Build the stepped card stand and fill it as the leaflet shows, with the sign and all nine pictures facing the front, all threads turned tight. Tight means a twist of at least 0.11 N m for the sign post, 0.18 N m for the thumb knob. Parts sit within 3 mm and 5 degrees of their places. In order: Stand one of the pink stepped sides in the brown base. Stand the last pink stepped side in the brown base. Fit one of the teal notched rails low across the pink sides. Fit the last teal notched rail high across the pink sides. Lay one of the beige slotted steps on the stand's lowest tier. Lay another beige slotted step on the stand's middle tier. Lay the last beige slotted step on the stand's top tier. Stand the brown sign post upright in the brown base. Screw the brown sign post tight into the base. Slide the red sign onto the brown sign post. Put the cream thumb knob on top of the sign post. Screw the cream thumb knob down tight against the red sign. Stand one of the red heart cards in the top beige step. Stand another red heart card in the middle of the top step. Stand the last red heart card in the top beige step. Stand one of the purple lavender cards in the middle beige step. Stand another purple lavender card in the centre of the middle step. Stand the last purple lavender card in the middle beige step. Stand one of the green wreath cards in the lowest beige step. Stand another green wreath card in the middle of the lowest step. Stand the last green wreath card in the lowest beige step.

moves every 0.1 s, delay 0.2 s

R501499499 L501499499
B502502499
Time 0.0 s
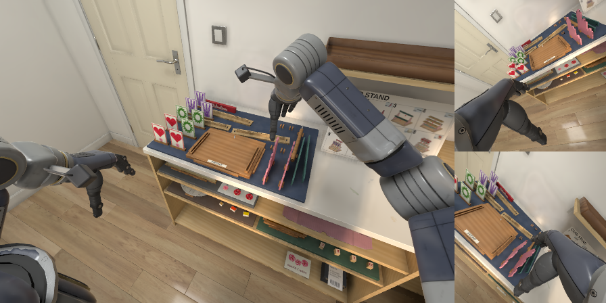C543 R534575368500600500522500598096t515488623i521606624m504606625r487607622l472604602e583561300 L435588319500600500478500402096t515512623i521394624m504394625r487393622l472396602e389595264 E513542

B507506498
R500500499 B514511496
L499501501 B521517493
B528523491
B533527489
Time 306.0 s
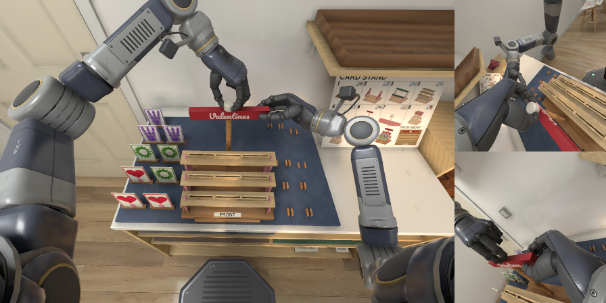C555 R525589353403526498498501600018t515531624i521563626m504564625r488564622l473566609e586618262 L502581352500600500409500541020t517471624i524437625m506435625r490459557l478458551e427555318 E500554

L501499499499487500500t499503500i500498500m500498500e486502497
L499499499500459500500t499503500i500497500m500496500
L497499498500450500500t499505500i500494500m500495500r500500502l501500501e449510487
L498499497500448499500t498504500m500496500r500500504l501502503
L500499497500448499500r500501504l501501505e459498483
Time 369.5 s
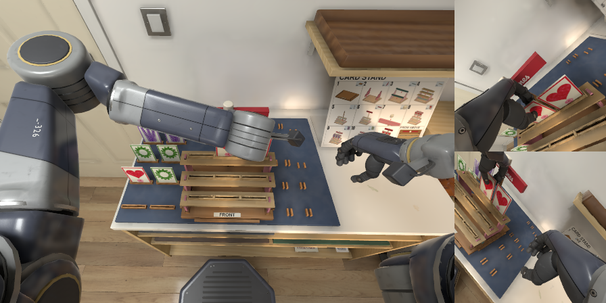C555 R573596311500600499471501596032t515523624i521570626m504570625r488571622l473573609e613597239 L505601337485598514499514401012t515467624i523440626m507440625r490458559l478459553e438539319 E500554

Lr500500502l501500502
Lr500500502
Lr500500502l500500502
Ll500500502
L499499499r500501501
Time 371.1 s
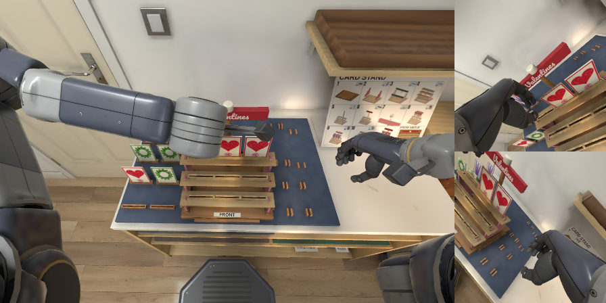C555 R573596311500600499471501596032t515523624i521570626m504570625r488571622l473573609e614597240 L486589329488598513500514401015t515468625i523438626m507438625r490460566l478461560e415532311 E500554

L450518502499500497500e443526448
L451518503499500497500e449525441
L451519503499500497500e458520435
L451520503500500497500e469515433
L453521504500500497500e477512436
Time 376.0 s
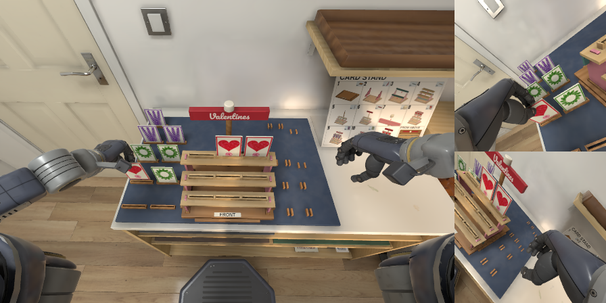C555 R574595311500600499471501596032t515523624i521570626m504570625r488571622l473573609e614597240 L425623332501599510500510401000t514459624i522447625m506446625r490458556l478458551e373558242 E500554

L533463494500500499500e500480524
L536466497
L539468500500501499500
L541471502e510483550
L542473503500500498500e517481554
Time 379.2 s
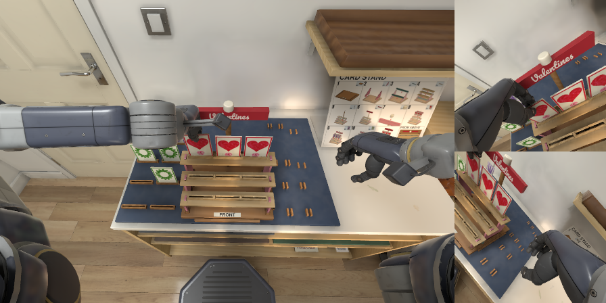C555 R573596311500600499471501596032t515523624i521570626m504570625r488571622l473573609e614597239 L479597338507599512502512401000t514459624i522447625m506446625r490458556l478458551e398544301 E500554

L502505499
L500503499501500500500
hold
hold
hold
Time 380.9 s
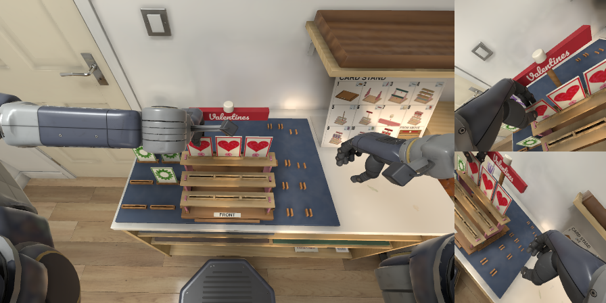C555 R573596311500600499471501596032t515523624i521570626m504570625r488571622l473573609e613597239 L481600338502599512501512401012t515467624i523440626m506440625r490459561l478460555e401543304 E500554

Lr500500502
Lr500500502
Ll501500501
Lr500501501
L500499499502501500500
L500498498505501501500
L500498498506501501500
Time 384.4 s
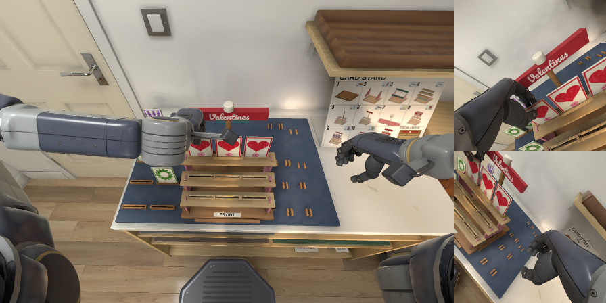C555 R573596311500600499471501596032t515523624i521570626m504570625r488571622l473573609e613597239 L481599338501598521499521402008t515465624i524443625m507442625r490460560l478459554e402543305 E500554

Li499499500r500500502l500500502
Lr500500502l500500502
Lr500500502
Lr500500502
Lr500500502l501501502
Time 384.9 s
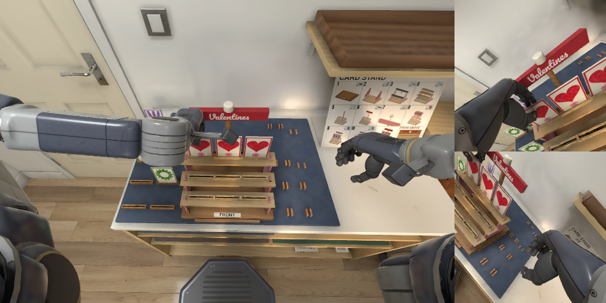C555 R573596311500600499471501596032t515523624i521570626m504570625r488571622l473573609e613597239 L481599338501598521499521402013t515467624i523439625m507440625r490460563l478460558e402543305 E500554

hold
Ll500501501
L500495499
L499488498t500501500i500499500m500498500
L498477498e496485494
L494470499
L480470504
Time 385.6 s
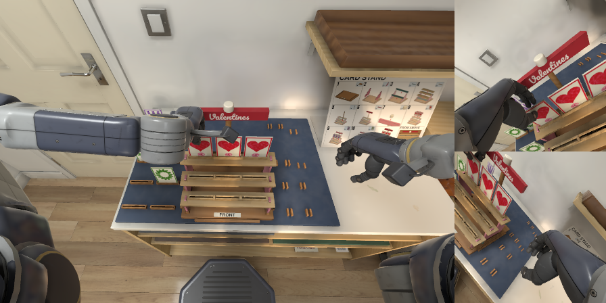C555 R573596311500600499471501596032t515523624i521570626m504570625r488571622l473573609e613597239 L481596338501598521499521402013t515467624i523439625m507439625r490460565l478461560e402542304 E500554

L465475511499500500500e466510469
L456486516e463521464
L452498521499500500500
L456508526498500500500
L463515530498500500500
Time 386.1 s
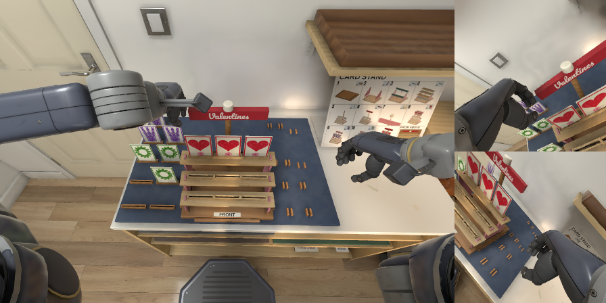C555 R573595311500600499471501596032t515523624i521570626m504570625r488571622l473573609e614597240 L468583342501598519499519402015t515468624i523438625m507438625r490460565l478461560e389541291 E500554

L471521535498500500500e494515491
L478525539e500515502
L486525542499500500500e507515514
L492525543498500501500e512512521
L496531538e514517521
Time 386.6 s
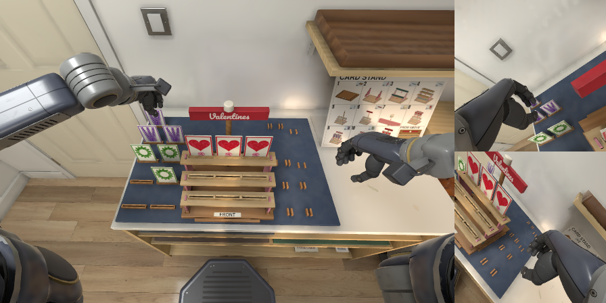C555 R573596311500600499471501596032t515523624i521570626m504570625r488571622l473573609e614597240 L449592361501599515499515401015t515468624i523438625m507438625r490460565l478461560e382551282 E500554

L499539530499500500500e513522517
L500546521499500500500e512522514
L501548514499500500500e511525510
L502544508e510524507
L501538504500500500500
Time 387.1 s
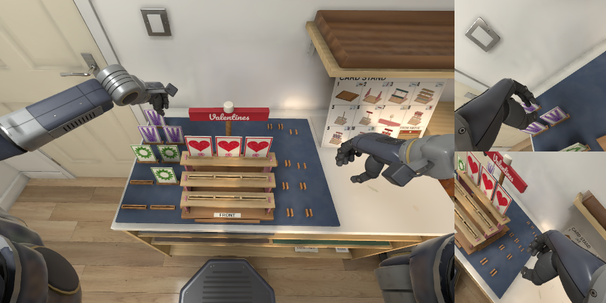C555 R573596311500600499471501596032t515523624i521570626m504570625r488571622l473573609e614597239 L446612379500599511498511401015t515468624i523438625m507438625r490460565l478461560e388560291 E500554

L501526502500500500500
L501515501
L500507500
L500502499
hold
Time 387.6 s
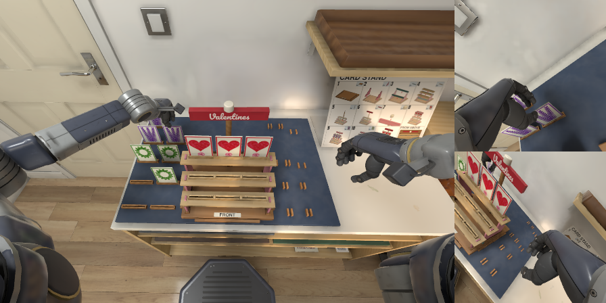C555 R573596311500600499471501596032t515523624i521570626m504570625r488571622l473573609e614597239 L446630382500599510498510401015t515468624i523438625m507438625r490460565l478461560e392570293 E500554

hold
hold
L499502499
L499507499500499500500
L499513500
L500516501t500497500i500504500m500503500e504507502
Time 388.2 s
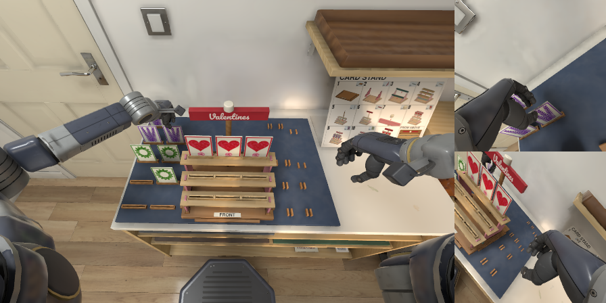C555 R573596311500600499471501596032t515523624i521570626m504570625r488571622l473573609e614597239 L446631383500599510499510401015t515468624i523438625m507438625r490460565l478461560e392571293 E500554

L500514501t500496500i500505500m500504500e504506502
L500509500t500496500i500505500m500504500e503505501
Lt500496500i500505500m500504500e501502500
Lt500497500i500505500m500504500
Lt500497501i500505500m500504501
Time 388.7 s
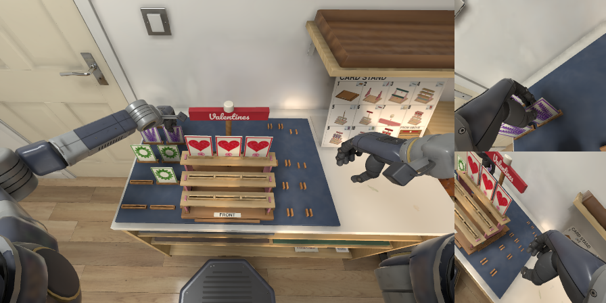C555 R573596311500600499471501596032t515523624i521570626m504570625r488571622l473573609e614597239 L446638383500599510499510401006t515464624i523443625m507442625r490460565l478461560e394575293 E500554

Lt500496500m500504500
Lt500499500m499500500
Lt501492497i499505498m499503498l501500499
L500495499t502484493i498508496m499506496r500500497l501500497
L500490499t502480491i497510495m499508495
L499488499t502481492r500500497l501500497
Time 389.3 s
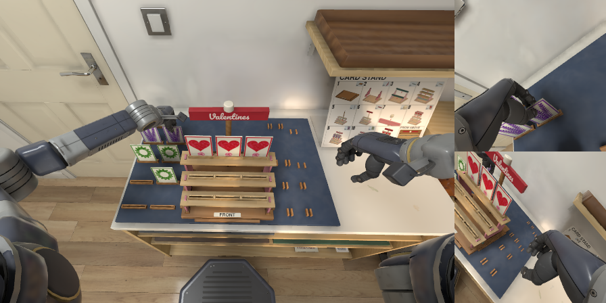C555 R573596311500600499471501596032t515523624i521570626m504570625r488571622l473573609e614597239 L446638383500599510499510401000t515462625i524447626m506446625r490460565l479461560e394575293 E500554

L500489499i498511496r500500497l501500498
L500493499m500508497l500500498
L500497499r499500497l500500498
hold
Li496509496r500499497l500499498
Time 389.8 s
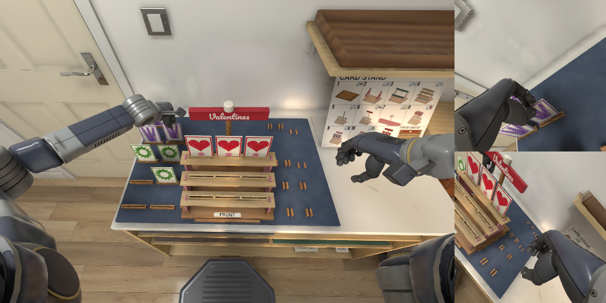C555 R573596311500600499471501596032t515523624i521570626m504570625r488571622l473573609e614597239 L446634383500599510499510401000t514460624i525448625m505446624r491460561l479461555e393573293 E500554

hold
hold
L500494499i498510496r499499499l500499498
L499487499
L498475498e496485501
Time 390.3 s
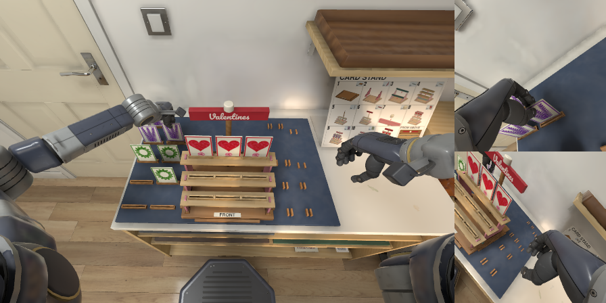C555 R573596311500600499471501596032t515523624i521570626m504570625r488571622l473573609e614597239 L446633383500599510499510401000t514460624i523448625m506447625r490459557l479460553e393573293 E500554

L498465497500499499500r500498499l500499500e494479500
L497456497e494475500
L497451493e493475497
L500455480500499500500e490478491
L502464466e486480484
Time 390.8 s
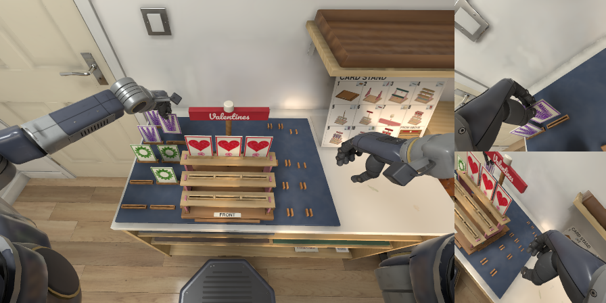C555 R573595311500600499471501596032t515523624i521570626m504570625r488571622l473573609e614597239 L445618383501599511500511401000t514460624i524448625m506447625r490457556l478458551e390564293 E500554

L504473456500499499500e484484479
L505480451e486488477
L506484449e487492478
L507487448e490494479
L512489449499499499500e493495485
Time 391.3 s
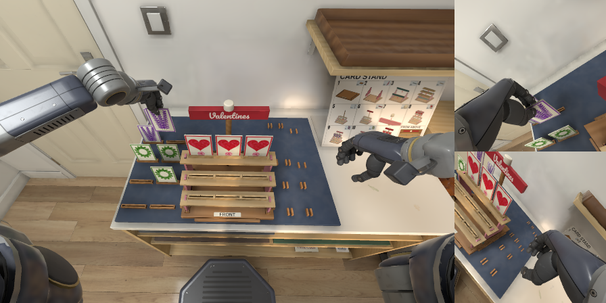C555 R573595311500600499471501596032t515523624i521570626m504570625r488571622l473573609e614596240 L446599364502599511502511401000t514460624i524448625m506447625r490457556l478458551e383553284 E500554

L519490452e498492495
L528491457e506490511
L535493462e514488526
L542494468500499499500e524487541
L546495474e538489552
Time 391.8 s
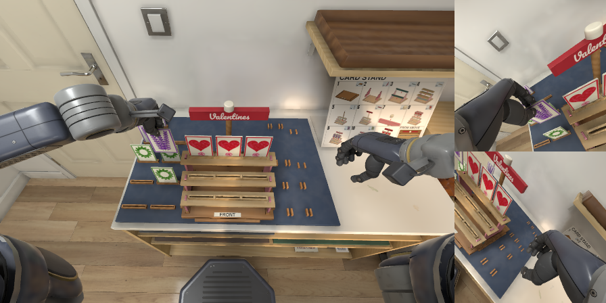C555 R574595311500600499471501596032t515523624i521570626m504570625r488571622l473573609e614597240 L455593338502599511503511401000t514460624i524448625m506447625r490457556l478458551e380550279 E500554

L549497480e549489556
L551498484e557489553
L552498488500499499500e563491546
L552500491e565484535
L552501492e565480525
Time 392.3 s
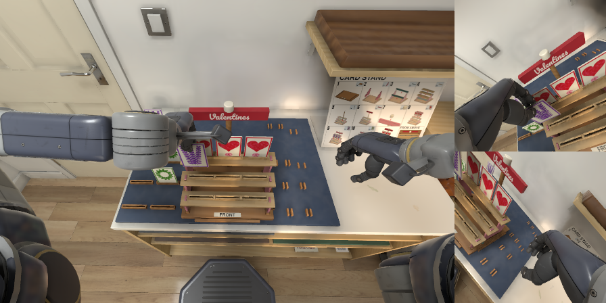C555 R573596311500600499471501596032t515523624i521570626m504570625r488571622l473573609e614597239 L480591325503599511504511401000t514460624i524448625m506447625r490457556l478458551e402543305 E500554

L552502493500500499500e561490519
L551507495e558502514
L548511498500499499500e554507509
L537518502e540510505
L524523505500499498500
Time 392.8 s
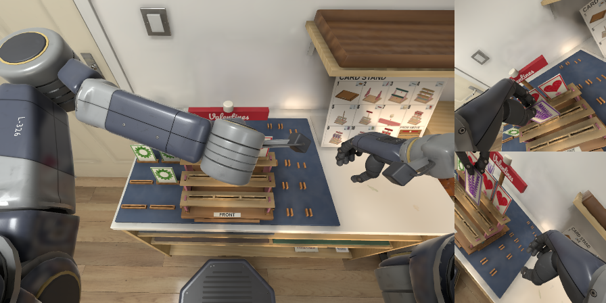C555 R573596311500600499471501596032t515523624i521570626m504570625r488571622l473573609e613597240 L509593322504599511506511401000t514460624i524448625m506447625r490457556l478458551e437538319 E500554

L510519505
L501512504
L499506502
hold
hold
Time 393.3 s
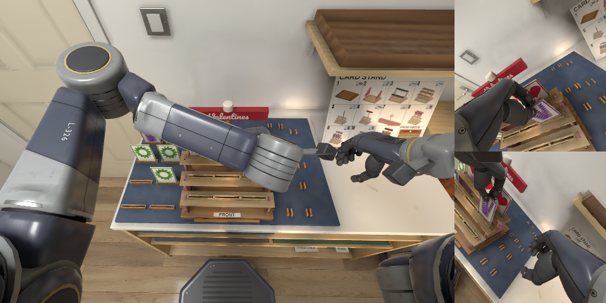C555 R573596311500600499471501596032t515523624i521570626m504570625r488571622l473573609e613597240 L521603324505599511507511401000t514460624i524448625m506447625r490457556l478458551e449543320 E500554

hold
hold
hold
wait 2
L498502498502501500500
L497504497503502500500t504482493i497511495m500509495
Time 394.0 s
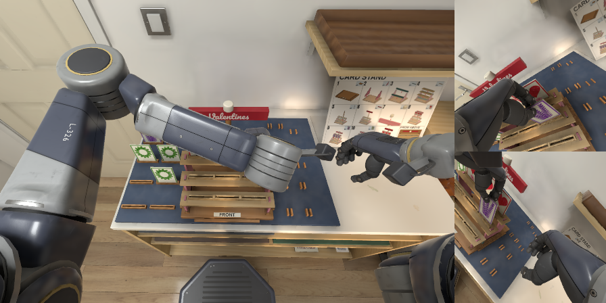C555 R573596311500600499471501596032t515523624i521570626m504570625r488571622l473573609e613597240 L521603324505599511507511401000t514460624i524448625m506447625r490457556l478458551e449544321 E500554

L498506497
L498506498501500500500
L499505499501500501500
L499505499m499507497
L499503499500500501500
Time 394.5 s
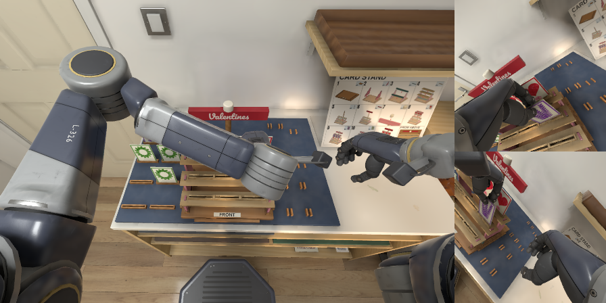C555 R573595311500600499471501596032t515523624i521570626m504570625r488571622l473573609e613597240 L521606324505599514506514401000t515461624i523449625m507447624r490457556l478458551e450545321 E500554

hold
L499499499
hold
L500499499
L502501499500500502500
L503503499500500504500
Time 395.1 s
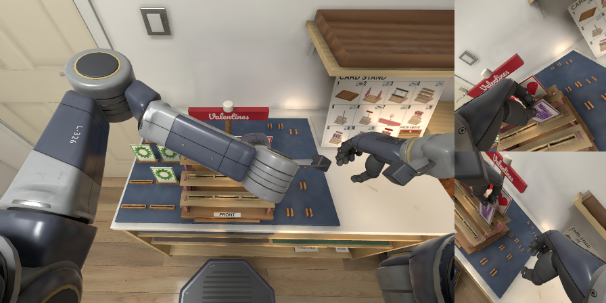C555 R573596311500600499471501596032t515523624i521570626m504570625r488571622l473573609e613597240 L521607324504599514505514401000t515461624i523449625m506447625r490457556l478458551e451545321 E500554

L502505498501500503500i498510496m499508496
L501505499
hold
hold
hold
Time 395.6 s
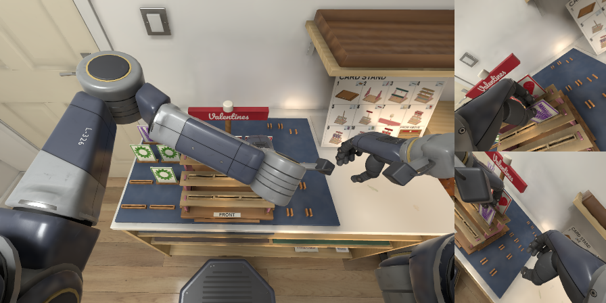C555 R573596311500600499471501596032t515523624i521570626m504570625r488571622l473573609e613597240 L522609324500599515505515401000t515461624i524449625m505447625r490457556l478458551e454546321 E500554

hold
Lt502486495i498508497m500506497
Lt501495499i499503499m500502499
Lt500501500i500499500m500499500
Lt500502500i500498500m500498500
Lt500503500i500496500m500497500
Lt500504500i500495500m500496500
Li500493500m500495500r500502503l501502503
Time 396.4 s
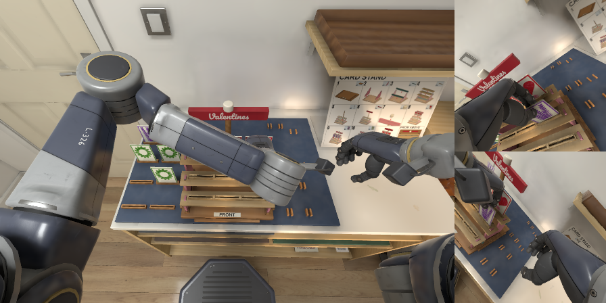C555 R573596311500600499471501596032t515523624i521570626m504570625r488571622l473573609e613597240 L522609324500599515505515401002t514463624i524447626m506445625r490457556l478458551e454546321 E500554

Lr500503504l500501503
Lt501501500r500502506l500501504
hold
Lm501499500
Lr500500502l500500502
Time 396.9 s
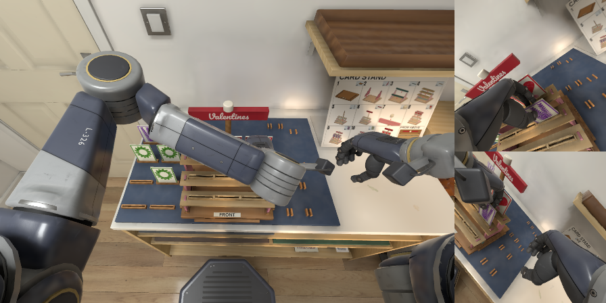C555 R573596311500600499471501596032t515523624i521570626m504570625r488571622l473573609e613597240 L522609324500599515505515401012t515467624i524439626m506440625r490460560l478459554e454546321 E500554

Lr500500502
Lr500500502
Lr500500502l501500501
hold
L499494498e501493499
L498487498t500501500i500499500m500499500l500501501
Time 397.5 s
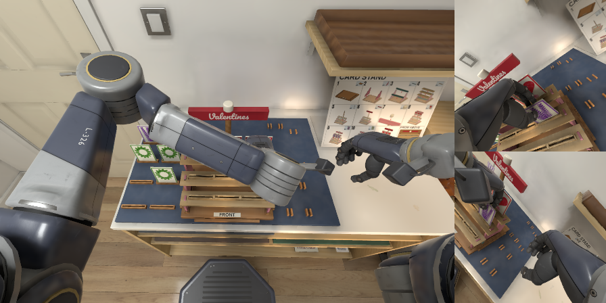C555 R573596311500600499471501596032t515523624i521570626m504570625r488571622l473573609e613597240 L522609324500599515505515401013t515467624i524439626m507439625r490460565l478460558e454546321 E500554

L494477498
L486471499
L471472503500501500500l501500501e465483498
L456477506499501500500e449483494
L448482508e441486489
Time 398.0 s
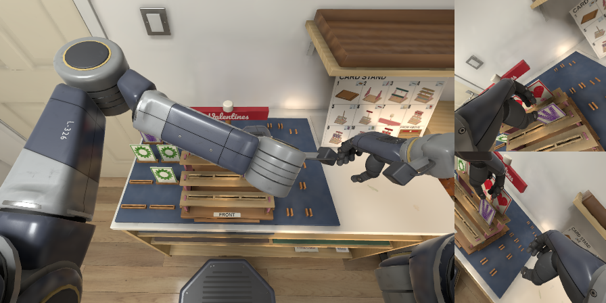C555 R573595311500600499471501596032t515523624i521570626m504570625r488571622l473573609e613597240 L518599324500599515504515401015t515468624i524438626m507438625r490460566l478461559e450541320 E500554

L446485509e438490483
L447488510499501501500e435495477
L448492511e435501471
L448497514e437503464
L448501517500501500500e441507457
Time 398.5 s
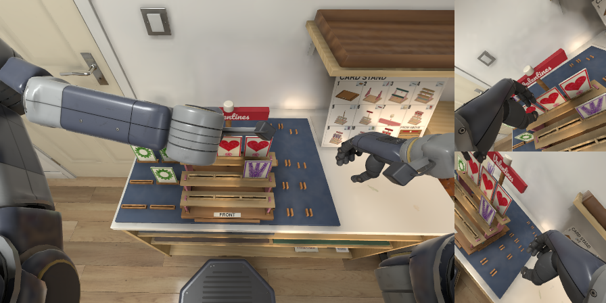C555 R573595311500600499471501596032t515523624i521570626m504570625r488571622l473573609e614597239 L490590329500599514503514401015t515468624i524438626m507438625r490460566l479461560e418535312 E500554

L450507520e449513456
L453514524500500500500e459515459
L456518527499500500500e469516464
L459520530e478517471
L462521531e483518477
